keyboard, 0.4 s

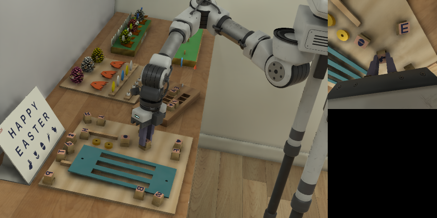R 47 822 1289, 0 100 0, 64 0 76, 20. Base. Camera 1661, 6 48 88, 99 -13 0

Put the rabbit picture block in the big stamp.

> d1 r23 w4 q1 x10
